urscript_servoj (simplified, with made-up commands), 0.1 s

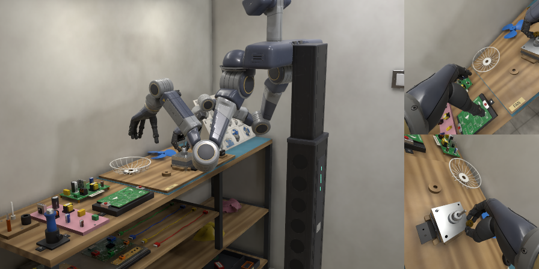R joints 21 33 -64 98 21 -75 14, 468 16 910, 0 -2 -100, 81 59 -1, 16, tips 15 32 123, 24 63 125, 6 64 125, -10 40 60, -21 40 54. L joints 82 45 -56 118 56 -96 -4, 410 335 1041, 0 0 -100, -98 21 0, 96, tips 15 9 124, 21 -102 125, 4 -102 125, -12 -103 122, -27 -100 105. Torso joints 636. Base. Camera -680 1646 1476, 52 -82 -24, -84 -53 -2
right: servoj([0.3585, 0.5689, -1.1140, 1.7043, 0.3733, -1.3112, 0.2465])
right: rq_move(211)
right: set_thumb([0.015, 0.032, 0.123])
right: set_index([0.024, 0.063, 0.125])
right: set_middle([0.006, 0.064, 0.125])
right: set_ring([-0.010, 0.040, 0.060])
right: set_little([-0.021, 0.040, 0.054])
left: servoj([1.4273, 0.7776, -0.9769, 2.0641, 0.9775, -1.6779, -0.0730])
left: rq_move(1)
left: set_thumb([0.015, 0.009, 0.124])
left: set_index([0.021, -0.102, 0.125])
left: set_middle([0.004, -0.102, 0.125])
left: set_ring([-0.012, -0.103, 0.122])
left: set_little([-0.027, -0.100, 0.105])
set_torso([0.636])
set_base([0.000, 0.000, 0.0000])

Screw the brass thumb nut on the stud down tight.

right: servoj([0.4271, 0.6793, -1.1200, 1.5855, 0.8258, -1.2433, -0.3250])
right: rq_move(213)
right: set_thumb([0.015, 0.032, 0.124])
right: set_little([-0.021, 0.040, 0.055])
left: rq_move(2)
left: set_thumb([0.015, 0.008, 0.124])
left: set_index([0.021, -0.103, 0.125])
left: set_little([-0.028, -0.102, 0.104])
set_base([0.000, 0.000, 0.0002])
